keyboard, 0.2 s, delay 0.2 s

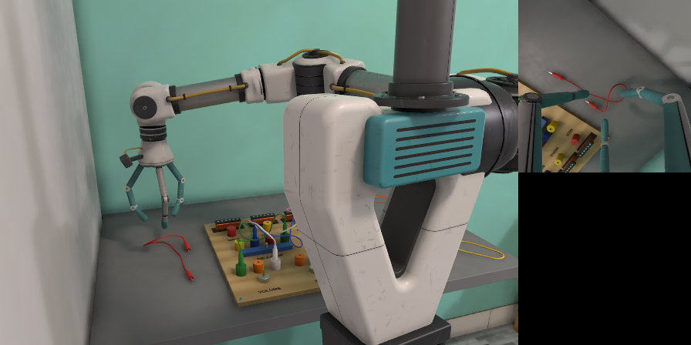R -241 424 923, 0 100 0, -41 0 91, 67, tips 0 -40 193, 35 20 193, -34 20 194. Base. Camera 516, 0 31 95, 100 1 0

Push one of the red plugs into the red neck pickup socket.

> d2 r4 s1
